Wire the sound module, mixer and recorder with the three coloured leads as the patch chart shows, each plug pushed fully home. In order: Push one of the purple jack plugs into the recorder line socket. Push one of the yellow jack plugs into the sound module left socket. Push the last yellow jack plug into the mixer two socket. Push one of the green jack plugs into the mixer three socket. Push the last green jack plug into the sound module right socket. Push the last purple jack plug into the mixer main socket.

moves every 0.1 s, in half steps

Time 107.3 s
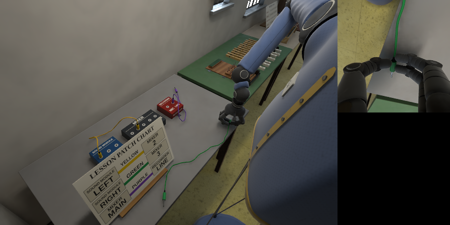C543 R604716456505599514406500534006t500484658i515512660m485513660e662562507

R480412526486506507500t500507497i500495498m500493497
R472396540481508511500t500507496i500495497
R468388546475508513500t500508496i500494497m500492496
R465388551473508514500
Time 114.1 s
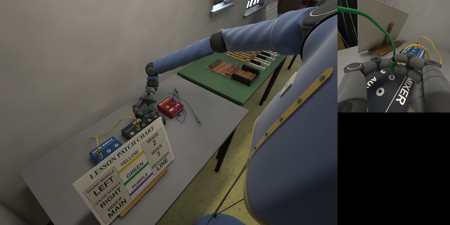C543 R474697443485519403401496515005t500485659i515511660m485513661e576606498

R501522497
R501520496
R501520497
R503524497t500516490i500489494m500485492
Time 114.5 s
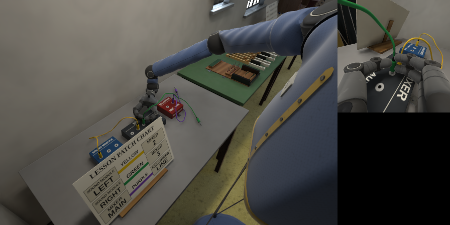C543 R474701443485519403401496515005t500484659i515511660m485513661e572608496

R501524496t500518489i500487493m500484491
R503528497t500519487i500486492m500482490
R502530495t500521486i500485491m500481489
R501524497
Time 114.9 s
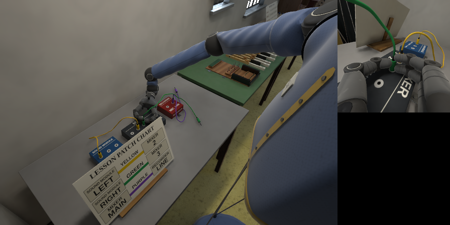C543 R474704443485518403401496515005t500484660i515510659m485513661e569609494

R503524497
hold
hold
hold
hold
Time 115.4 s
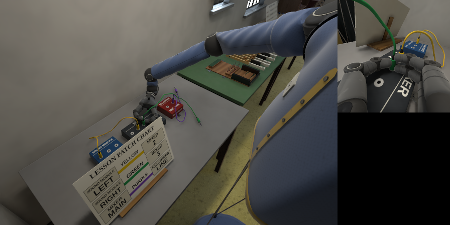C543 R473705443485519403401496515005t500484660i515510659m485512661e568609493

R505508496t500518488i500489493m500485491
R505498496t500507493i500499497m500496495
R503496497t500494499i500511500m500508498
Rt500490501i500514501m500511499
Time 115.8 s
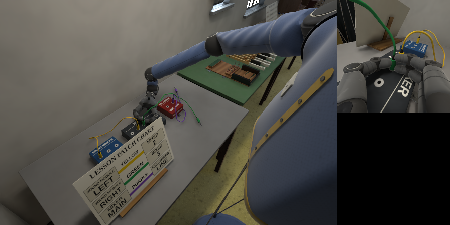C543 R474705443485519403401496515007t500483658i515512658m485514659e570609494

R502494495t500489502i500515503m500512501
R505490496t500494500i500507501
R507480508503500503500t500499499i500502500m500503500
R513468523506498504500
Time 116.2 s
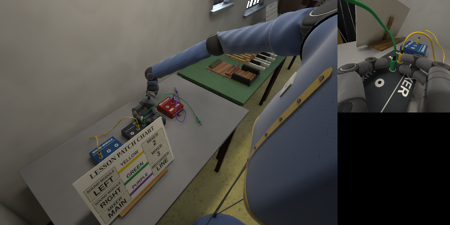C543 R474704444484520403401495515029t500474659i515525660m485525660e571608495

R523448534512492510500i500499500m500499500
R531430540519486517500
R542410545526480525500
R551402541532476531500
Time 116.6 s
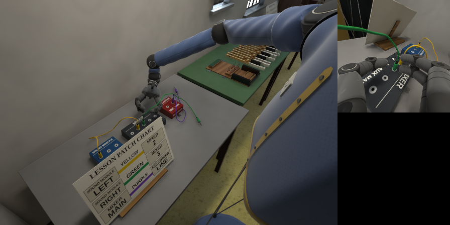C543 R480691453490531405402482505027t500474659i515524660m485524660e579593504

R558398537534474536500e558384549
R562398531534472541500
R565402528533472543500
R569406526532470548500
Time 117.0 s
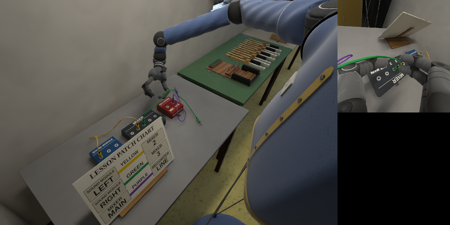C543 R493670461494551414413456480027t500474659i515524660m485524660e597571513

R576416522530466553500
R581432518528460554500
R582464509525452553500
R577498500524446549500
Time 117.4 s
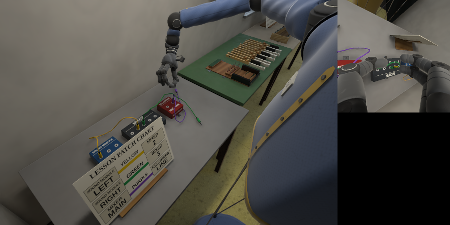C543 R510657466494566425446435447027t500474659i515524660m485524660e619558516

R568534488522442543500e525484498
R560558483523440541500
R556576480523438541500
R553576483522438539500
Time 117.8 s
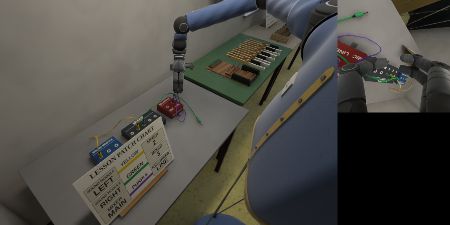C543 R523669464501577436496436423027t500474659i515524660m485524660e624556516

R552568492523438541500
R553556500522436543500
R556544507519432542500
R551532511519430536500e521492499
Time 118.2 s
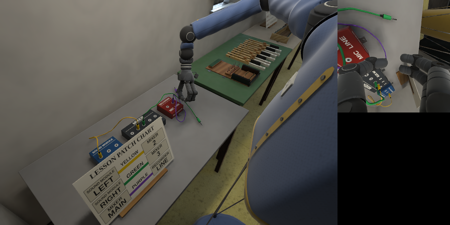C543 R535682464503586449550455427027t500474659i515524660m485524660e629557515

R548530510519426529500e506492500
R543528508520426525500e500496500
R544532505521424522500
R547536502520424520500
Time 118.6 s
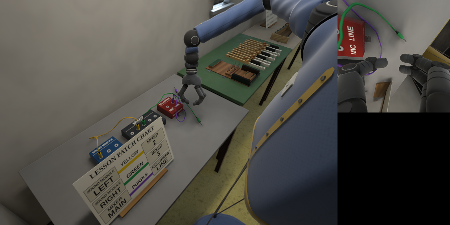C543 R545690467509593465590477462027t500474659i515524660m485524660e630556515

R547540502518424521500
R545546501515426524500
R540554498512436521500
R533558499509448518500
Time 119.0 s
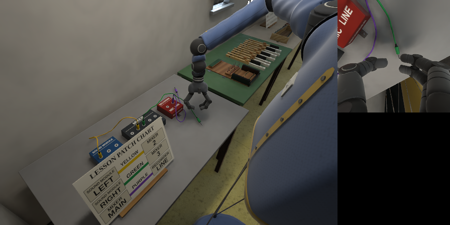C543 R554700468508598480599494512027t500474659i515524660m485524660e633558514

R521550499507466512500
R510540498505482507500
R503522497
hold
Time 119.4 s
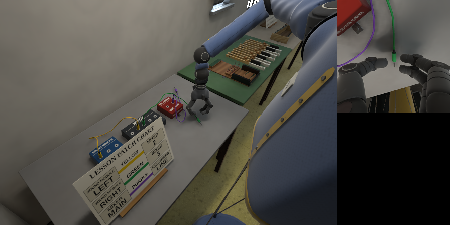C543 R557710468506599484596499529027t500474659i515524660m485524660e633561514

hold
hold
hold
R503508497500496500500e492500501
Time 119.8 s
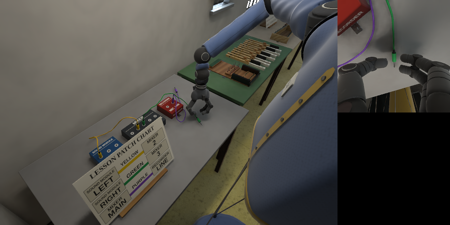C543 R557710468505599484596499528027t500474659i515524660m485524660e634561514

R504522494498492501500e485504501
R504536492498490501500
R505542490500488500500
R504540492501492502500
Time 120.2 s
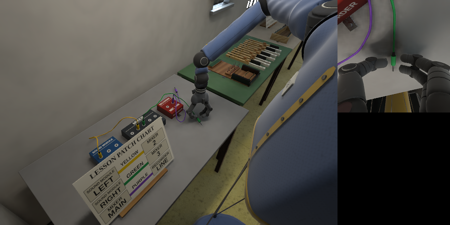C543 R558717467507598483594500535027t500474659i515524660m485524660e629563515

R502532495
R503522497
R499512498
R499508498500500500500
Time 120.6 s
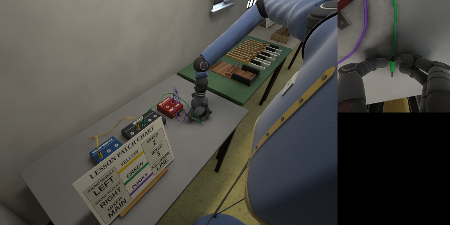C543 R558722467506599484593500536027t500474659i515523658m485524660e627565514

Ri500501503
Ri500502503
Ri500502504
R499504498t500504500i500499503m500496500
R499500498i500498503m500495500
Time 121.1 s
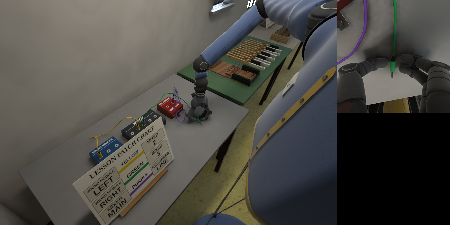C543 R558722467506599484593500536025t500475658i515523658m485523660e627566514

R499496498t500504500i500498503m500495500
R499494496t500503500i500497502m500495500
Rt500503500i500497501m500495500
Rt500503500i500496501m500495500
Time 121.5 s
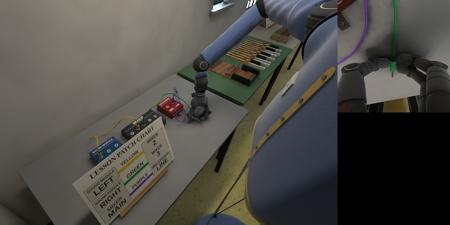C543 R558722467506599484593500536015t500480658i515520659m485517660e627565514

Rt500503500i500496501m500495500
Rt500503500i500496501m500495500
Rt500504500i500496501m500495500
Rt500499500i500496501m500500499
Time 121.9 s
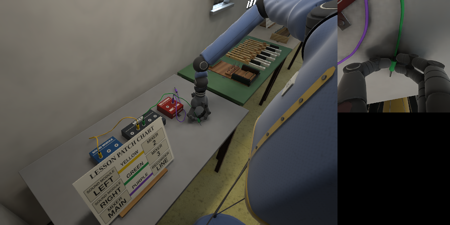C543 R558722467506598484593500536008t500483659i515515660m485512661e627565514

Ri500495500m500501499
Rt500501499i500500499m500498499
Rt500504498i500500499m500496499
Rt500506498i500499499m500495499
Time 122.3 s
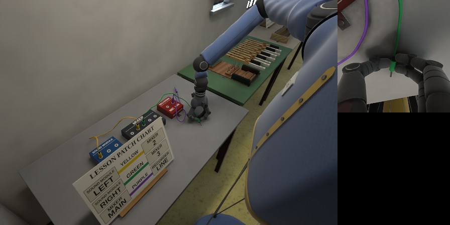C543 R558722467506598484593500536008t500482659i515513659m485512660e627565514

Rt500504498
Rt500504498m500495498
Rt500505498i500497499
Rm500494497
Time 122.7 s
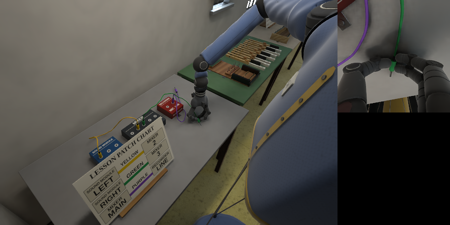C543 R558722467506598483593500536007t500483659i515513660m485512661e627565514

R499490498t500506497
R497472497499504498500t500507497i500496498m500493497
R488448496501512496500
R473424495500524489500t500508496i500495498m500492496
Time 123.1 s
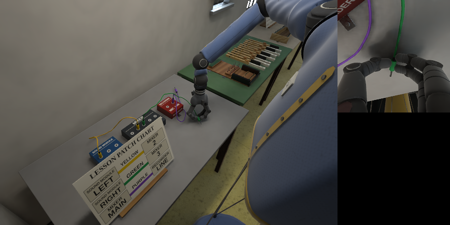C543 R557716467507598483595499533006t500484659i515513660m485512661e629564514

R459408492500536483500e466476506
R443398491498550477500t500509495i500494497m500491495e451476507
R435394490497558474500e447478506
R435396490494562472500e446480504
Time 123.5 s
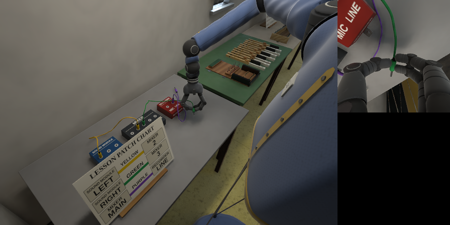C543 R546696465514597479599485499006t500484659i515512660m485512661e621559516

R433398490494564472500e442476504
R431398491494564472500
R433398490496564472500
R432396488496562472500
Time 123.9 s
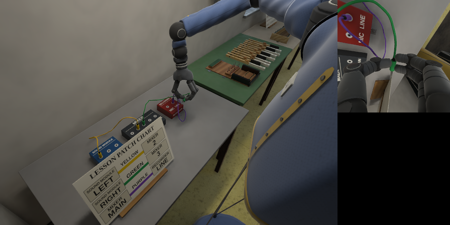C543 R532675464520592467584467456006t500484659i515512660m485512661e611553516

R433396490495562470500
R433396490495560470500e449474499
R437402491495556470500e450468497
R446412492494548472500e453456498
